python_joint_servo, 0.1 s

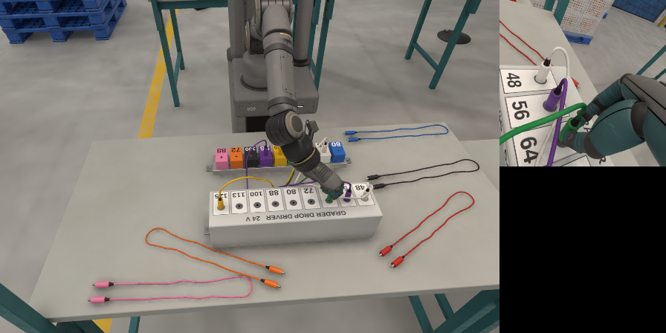R joints -2 47 -2 73 50 49 -65, 599 118 132, -18 21 -96, 77 64 0, 2, tips 14 29 104, 13 50 105, 5 38 53. Torso joints 583. Base. Camera 1087 -102 748, -69 4 -72, 7 100 -1
arm.servo_j([-0.027, 0.821, -0.042, 1.282, 0.877, 0.860, -1.135])
arm.gripper.move(0.002)
arm.move_thumb(0.014, 0.029, 0.104)
arm.move_index(0.013, 0.050, 0.105)
arm.move_middle(0.005, 0.038, 0.053)
torso.move(0.583)
base.move(0.000, 0.000, 0.000)

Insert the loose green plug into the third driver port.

arm.servo_j([-0.028, 0.819, -0.038, 1.292, 0.880, 0.851, -1.141])
arm.gripper.move(0.000)
arm.move_thumb(0.014, 0.037, 0.102)
arm.move_index(0.014, 0.042, 0.103)
